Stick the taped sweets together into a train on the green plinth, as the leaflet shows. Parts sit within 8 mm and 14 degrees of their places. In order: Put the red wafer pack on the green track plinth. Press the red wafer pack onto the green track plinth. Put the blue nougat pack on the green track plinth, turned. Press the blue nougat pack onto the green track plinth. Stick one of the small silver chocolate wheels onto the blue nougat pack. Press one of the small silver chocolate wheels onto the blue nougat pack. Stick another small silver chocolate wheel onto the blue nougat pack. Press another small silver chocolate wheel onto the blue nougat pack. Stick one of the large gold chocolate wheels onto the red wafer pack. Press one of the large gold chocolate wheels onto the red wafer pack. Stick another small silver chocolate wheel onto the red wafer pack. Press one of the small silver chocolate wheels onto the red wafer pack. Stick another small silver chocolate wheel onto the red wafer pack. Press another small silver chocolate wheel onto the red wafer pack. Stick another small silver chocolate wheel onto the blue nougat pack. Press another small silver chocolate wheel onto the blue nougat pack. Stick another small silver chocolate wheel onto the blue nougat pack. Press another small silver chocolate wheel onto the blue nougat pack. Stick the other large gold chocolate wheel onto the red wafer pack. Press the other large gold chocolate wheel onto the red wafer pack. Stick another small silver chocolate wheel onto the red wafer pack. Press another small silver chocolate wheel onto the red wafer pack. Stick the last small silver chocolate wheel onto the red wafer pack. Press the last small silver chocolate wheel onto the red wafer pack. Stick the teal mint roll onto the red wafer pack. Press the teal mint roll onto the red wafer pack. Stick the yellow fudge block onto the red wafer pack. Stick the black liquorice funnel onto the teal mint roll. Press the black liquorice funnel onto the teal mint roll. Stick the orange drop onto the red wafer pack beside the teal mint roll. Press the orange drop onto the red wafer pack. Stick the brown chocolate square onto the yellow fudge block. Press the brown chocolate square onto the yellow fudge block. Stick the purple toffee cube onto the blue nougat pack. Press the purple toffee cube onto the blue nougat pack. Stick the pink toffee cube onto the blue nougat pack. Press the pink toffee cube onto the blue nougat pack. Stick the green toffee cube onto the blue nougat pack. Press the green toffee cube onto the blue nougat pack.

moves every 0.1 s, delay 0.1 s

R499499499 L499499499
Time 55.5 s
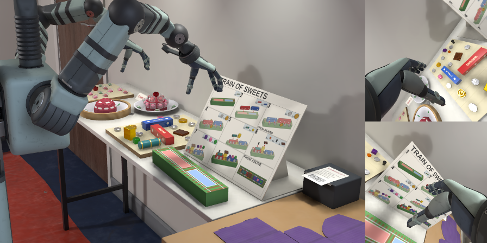C519 R520600631500600500590500543081t513490603i518589604m503590605r489590602e469535559 L460603712500600500409500458081t513510603i518411604m503411605r489410602e373556712

R499494498
R499485498
R500475498
R499470499
R499471499 L500499498
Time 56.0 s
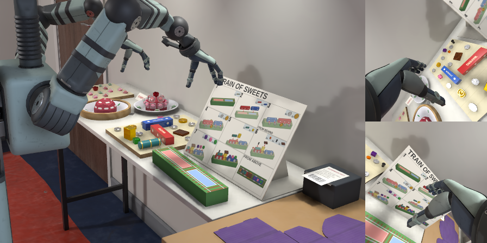C519 R520593631500600500590500543081t513490603i518589604m503590605r489590602e467533559 L460603713500600500409500457081t513510603i518411604m503411605r489410602e373557712

R499478499
R500486498
R500494498
hold
hold
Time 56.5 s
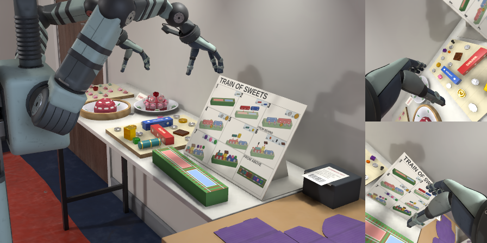C519 R519585631500600500590500543081t513490603i518589604m503590605r489590602e463531560 L460603712500600500409500457081t513510603i518411604m503411605r489410602e373556712

hold
hold
R499499498
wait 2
R499500498
B499500496
B496499486
B492498472
B488498457
B484498445
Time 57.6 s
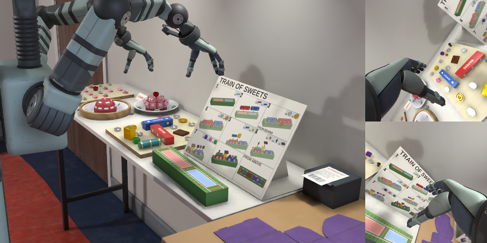C519 R520585623500600500592500538081t513490603i518589604m503590605r489590602e461531556 L464603707500600500407500462081t513510603i518411604m503411605r489410602e376556711

B481497435
B479497429
B478497424
B478497423
B479497424
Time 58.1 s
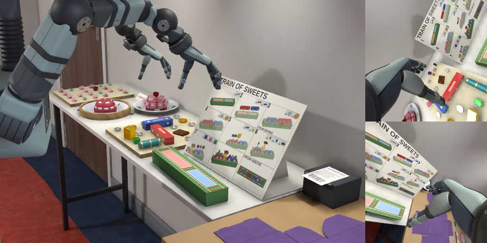C519 R514585584500600500599500515081t513490603i518589604m503590605r489590602e442531534 L481603679500600500401500486081t513510603i518411604m503411605r489410602e396556705

B480498429
B482498436
B485498446
B488498459
B492498472
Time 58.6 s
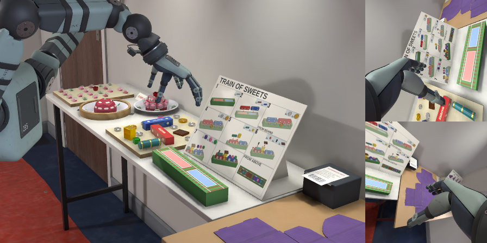C519 R500585550500600500600500491081t513490603i518589604m503590605r489590602e418531518 L490602650500600500400500510081t513510603i518411604m503411605r489410602e415556694

B496499486
hold
hold
hold
hold
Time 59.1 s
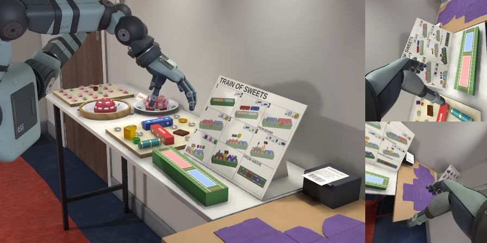C519 R498585545500600500599500488081t513490603i518589604m503590605r489590602e412531515 L491603645500600500401500513081t513510603i518411604m503411605r489410602e418556692

hold
hold
hold
hold
hold
Li499500500m500511500r500504501
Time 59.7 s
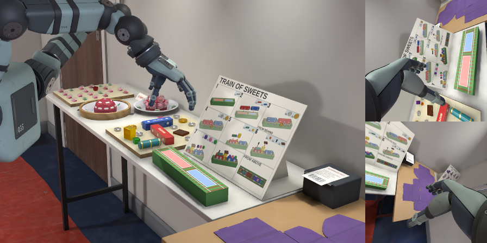C519 R498585545500600500599500488081t513490603i518589604m503590605r489590602e412531515 L491603645500600500401500513081t513510603i518411604m503411605r489410602e418556692

Li497500500m500533492r500524499
Li496500500m501548473r501551481
Li496500500m502540461r502550460
Lm502521466r503530456
hold
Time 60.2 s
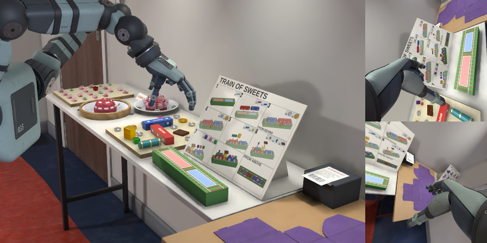C519 R497585545500600500599500488081t513490603i518589604m503590605r489590602e412531515 L491603645500600500401500513062t513510603i513411604m505461574r491464575e418556692

Lm500501493
Lr500500496
L498496500
L498489501
L498486506501499500500t500497501i500503501
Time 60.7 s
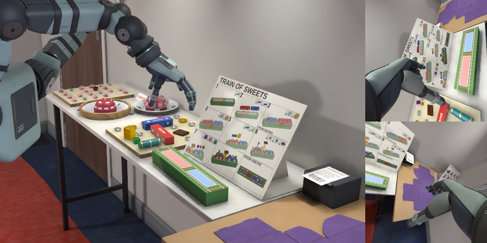C519 R498585545500600500599500488081t513490603i518589604m503590605r489590602e412531515 L491602646500600500401500513060t513511603i513412604m505464562r491466556e418556692

L496490514501498500500t500494501i500506501
L495500522502496499500t500491501i500509501
L494510531504492499500t500490501i500510500
L493519536506489500500t500489500i500506499
L492527537507487500500t500489500
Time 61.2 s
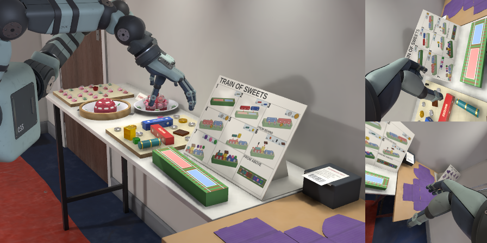C519 R497585545500600500599500488081t513490603i518589604m503590605r489590602e412531515 L489602657501600504400500505044t513500605i513425607m505464562r491466555e415558694

L493533536508487500500t500491500i500504499
L493537533508487500500t500497500i500503500
L494540531508486501500t500497500i500504500
L494542528508486502500t500499500
L495543527508486502500t500489499i500512499m500500498r500500499e507498496
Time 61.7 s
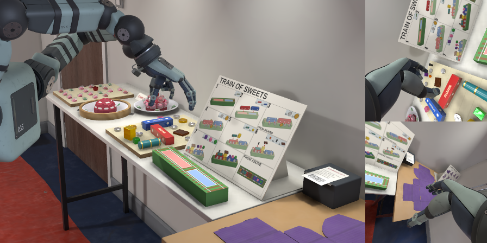C519 R497585545500600500599500488081t513490603i518589604m503590605r489590602e412531515 L486621675497598517402500481031t513491605i513430606m505464562r491466555e413567699

L495544525508486502500t500499500i500501500m501500500r500500501e510488491
L496542523507487501500i500499500m500500501r500500501e515489489
L496539519506490501500m500500501r500500501e518498491
L497532514504493501500e516504494
L497523508502496501500e511506497
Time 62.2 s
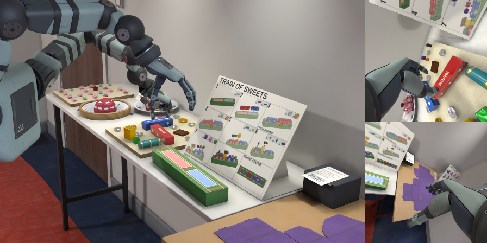C519 R497585545500600500599500488081t513490603i518589604m503590605r489590602e412531515 L484643687488595527408500460028t513489605i513432606m505464563r491466556e419565696

L498514503
L499507501
L499503500
L499500499
hold
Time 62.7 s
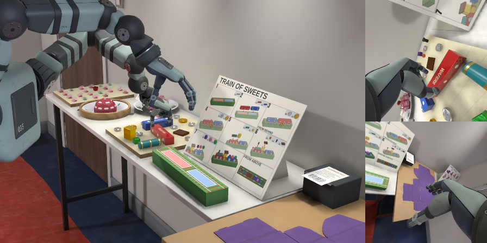C519 R497585545500600500599500488081t513490603i518589604m503590605r489590602e412531515 L484649689487595528409500458029t513489605i513432606m505464562r491466556e422567696

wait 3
L498498499
L498497499
L498498499
hold
hold
L501503498
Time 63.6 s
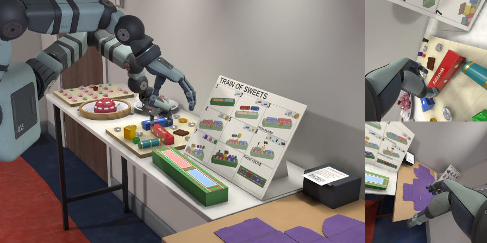C519 R497585545500600500599500488081t513490603i518589604m503590605r489590602e412531515 L484648689487595528409500458029t513489605i513432606m505464562r491466556e422567696

L503507498
L503512498
L501516499
L499517499
L499514499t500497500i500502500
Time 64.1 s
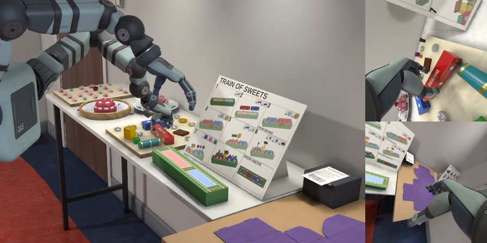C519 R498585545500600500599500488081t513490603i518589604m503590605r489590602e412531515 L485653689487595528409500458029t513489605i513432606m505464562r491466556e425568694

L499509500t500494500i500505500
L499505500
Lt500495500i500505500
Lt500495500i500505500
Lt500495500i500506500
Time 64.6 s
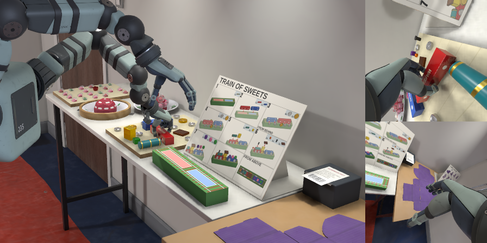C519 R497585545500600500599500488081t513490603i518589604m503590605r489590602e412531515 L485658689487595528409500458021t513484605i513437606m505464562r491466556e426570694

Lt500499500i500502500
Lt500496499i500505499m500500499r500500499
L499497498t501491498i501509498m500500497r500500497
L499489496t501488497i501512497
L501481491m500500497
L503477479t500488497i501512497m500500497r500500498
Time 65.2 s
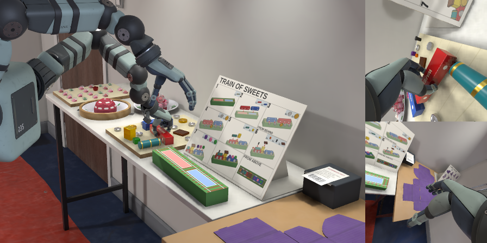C519 R498585545500600500599500488081t513490603i518589604m503590605r489590602e412531515 L485657688487595528409500458017t513481605i513440605m505464560r491466554e426569694

L506477466500499500500r500500498
L508481455m500500497r500500498e531471456
L509485449500498500500r500500498e533469445
L509489446e531474440
L509490445500498500500m500500498r500500498e526480439
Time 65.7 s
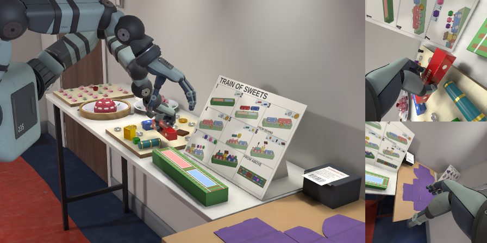C519 R498585545500600500599500488081t513490603i518589604m503590605r489590602e412531515 L489647671487595528410500456016t513480604i512441605m505463556r492466551e437556677

L510491446e521485439
L510492446500498500500e517492444
L510494446m500499498r500499498e515499448
L510497447500499500500e510499445
L509500452500499500500e507502449
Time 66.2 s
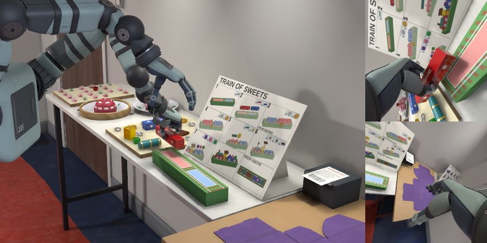C519 R497585545500600500599500488081t513490603i518589604m503590605r489590602e412531515 L495643643486595528412500453016t513480604i512441605m505463554r492466549e447550648

L507503459
L504507473r500499499
L502509485
L501507494
L500503498
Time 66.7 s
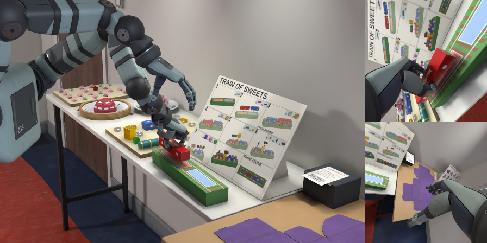C519 R497585544500600500599500488081t513490603i518589604m503590605r489590602e412531515 L498645625485595528412500452016t513480604i512441605m505462553r491465547e450552629

L499500500
hold
L499499500
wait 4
L499500501
L499500501500499500500
hold
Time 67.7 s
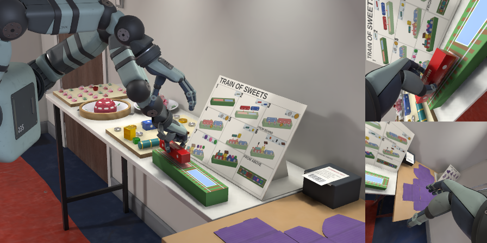C519 R497585544500600500599500488081t513490603i518589604m503590605r489590602e412531515 L499646624486595527412500453016t513480604i512441605m505462553r491464547e451553629

hold
L500502501499501499500
L500505503498502498500
L500507504498502498500
L500507503498501498500
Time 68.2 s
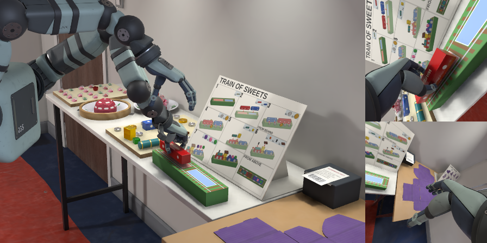C519 R497585544500600500599500488081t513490603i518589604m503590605r489590602e412531515 L499648625487596526412501453016t513480604i512441605m505462553r491464547e451554630

L500505501
L499503500t500492498i502509498
L499501500t500497500i501503500
L499501500t500501500i500499500
hold
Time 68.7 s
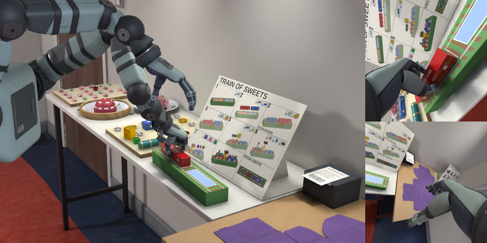C519 R497585544500600500599500488081t513490603i518589604m503590605r489590602e412531515 L499650625489596525411501454017t512481604i513440605m505462553r491464547e452555631

Li499499500
Lt501500500i500499500
Lt501502500i500497500
Lt500506500i500494500m500501503r500501503
L499497500t500506500i500496500m500500505r500501504
L499488500t500504500m500500505r500500505
L497480500t500501500m500500505r500501505
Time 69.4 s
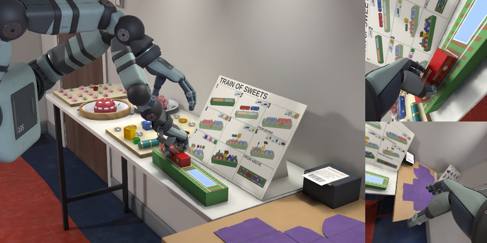C519 R497585544500600500599500488081t513490603i518589604m503590605r489590602e412531515 L499650625489596525411501454026t513487604i512434605m505463555r492465549e452555631

L493481498m500500505r500501504
L488488496r500501503
L485495494r500500502
L484500494m500500501
L489503496
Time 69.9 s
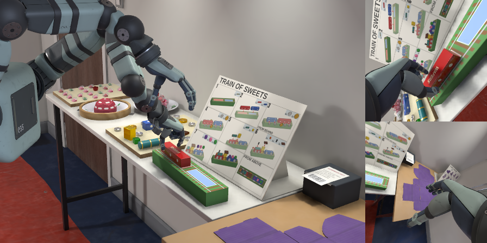C519 R497585544500600500599500488081t513490603i518589604m503590605r489590602e412531515 L495644624489596525411501454027t513488604i512434605m505463562r492466555e448550631

L495504498
L498504500
L499502500
hold
hold
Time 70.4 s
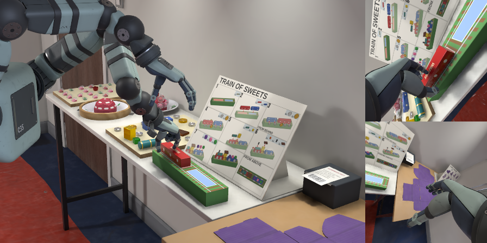C519 R497585544500600500599500488081t513490603i518589604m503590605r489590602e412531515 L493645622489596525411502454027t513488604i512434605m505463562r492466555e449550630

L499497501
L499492501i501499500
L498485504i501500500
L497481510500501500500t500501500i500498500
L496483521499505500500i500499500
L495488531499509500500
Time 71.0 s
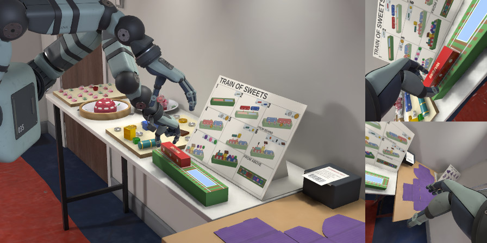C519 R498585544500600500599500488081t513490603i518589604m503590605r489590602e412531515 L492640624489596525411502454028t513488604i513433605m505463562r492466555e446546633

L495493537498513499500t500501500
L494496538497516499500
L493498538496518499500
L493499537496519500500
L493500538497519500500
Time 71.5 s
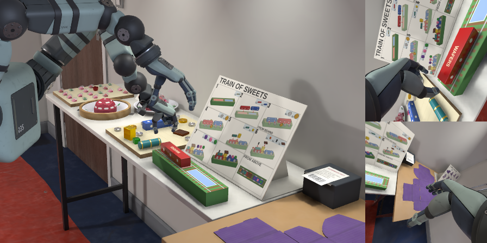C519 R497585545500600500599500488081t513490603i518589604m503590605r489590602e412531515 L490637642496597523403501477029t512489604i513432605m505463562r492466555e436542659

L494500539497519500500
L494500539497519500500
L494500537497518500500e453547560
L494501529498515500500e463567552
L496501521499513500500e477583540
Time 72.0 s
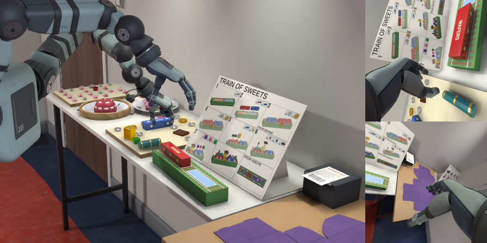C519 R497585545500600500599500488081t513490603i518589604m503590605r489590602e412531515 L487637662502599517401501510029t512489604i513432605m505463562r492466555e414558694

L497501519499511501500e485582526
L496501523498511501500
L494502529498514501500
L493502533498517501500e487544501
L493504537498519502500e489522500
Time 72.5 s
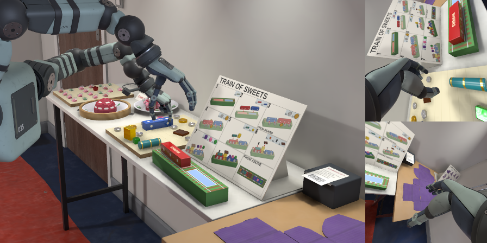C519 R498585545500600500599500488081t513490603i518589604m503590605r489590602e412531515 L486639674505599512405501533029t512489604i513432605m505463562r492466555e404597707

L493504538498519502500e491502501
L495503536497519501500e496489502
L495503536498519502500
L495504536499519502500
L495504536499519502500
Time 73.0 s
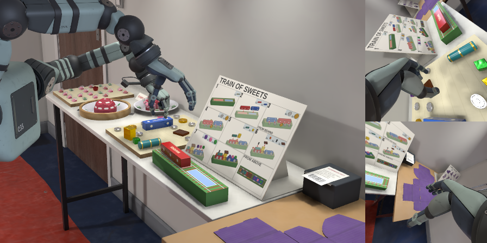C519 R497585545500600500599500488081t513490603i518589604m503590605r489590602e412531515 L483642693504600505422501562029t512489604i513432605m505463562r492466555e401599707

L495506536498519503500
L495507535498518503500
L495509534499515502500
L496510531500511501500e538482481
L496510522500507500500e523494488
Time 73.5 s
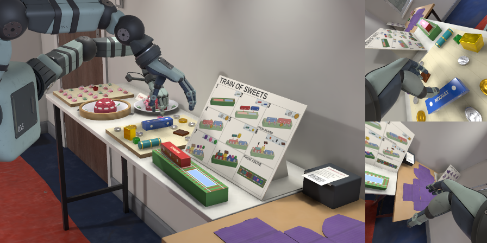C519 R498585545500600500599500488081t513490603i518589604m503590605r489590602e412531515 L480646712500600500445500583029t512489604i513432605m505463562r492466555e417581702

L495508512e509502495
L496506506e503504499
L498503502500500500500e502502499
hold
hold
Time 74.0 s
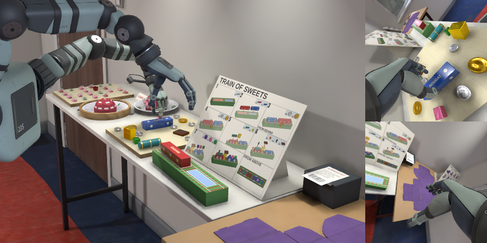C519 R497585545500600500599500488081t513490603i518589604m503590605r489590602e412531515 L479650720500600500450500587029t512489604i513432605m505463562r492466555e423580699

hold
hold
hold
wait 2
L498498498
hold
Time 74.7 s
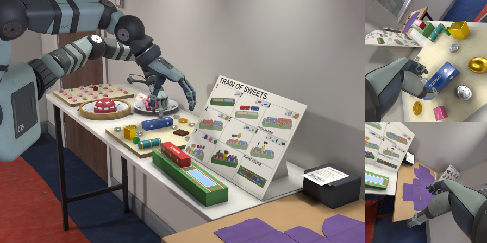C519 R497585545500600500599500488081t513490603i518589604m503590605r489590602e412531515 L479650719500600500450500587029t512489604i513432605m505463562r492466555e423580699

hold
L498499498
hold
L499500499
L499502500
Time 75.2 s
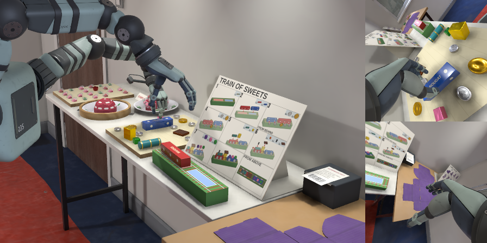C519 R497585545500600500599500488081t513490603i518589604m503590605r489590602e412531515 L479650719500600500450500587029t512489604i513432605m505463562r492466555e422580699

L499506500
L499511499
L499515499
L499514499
L498512499t500497500i500502500
